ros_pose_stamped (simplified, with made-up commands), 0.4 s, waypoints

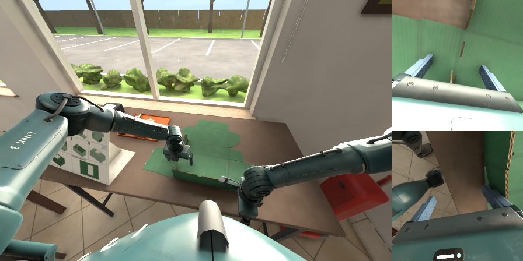R 297 -144 28, 2 0 -100, 99 -15 2, 110. L 493 121 16, 14 -2 -99, -15 -99 0, 110. Base. Head 5 42. Camera 109 6 570, 74 6 -67, 8 -100 0
right_pose: {position: {x: 0.2968, y: -0.1438, z: 0.0277}, orientation: {x: 0.758, y: 0.653, z: 0.007, w: 0.004}}
right_gripper: {position: 0.1097}
left_pose: {position: {x: 0.4925, y: 0.1208, z: 0.0158}, orientation: {x: 0.995, y: -0.076, z: 0.072, w: 0.006}}
left_gripper: {position: 0.1099}
base: {forward: 0.0000, left: 0.0000, turn_left: 0.000}
head: {pan: 0.085, tilt: 0.732}

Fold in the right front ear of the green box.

right_pose: {position: {x: 0.3539, y: -0.1272, z: 0.0275}, orientation: {x: 0.758, y: 0.652, z: 0.005, w: 0.003}}
right_gripper: {position: 0.1100}
left_pose: {position: {x: 0.4894, y: 0.1236, z: -0.0032}, orientation: {x: 0.995, y: -0.077, z: 0.066, w: 0.009}}
left_gripper: {position: 0.1100}
base: {forward: 0.0000, left: 0.0002, turn_left: 0.000}
